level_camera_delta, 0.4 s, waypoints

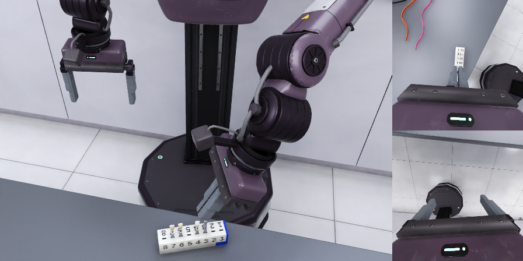R -188 487 657, 0 100 0, -100 0 5, 110. L 21 520 394, -45 89 -8, -18 0 98, 2. Camera 1396, 1 66 75, 100 -1 0

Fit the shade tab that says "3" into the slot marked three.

R500500500500500500500 L500506500500500500498
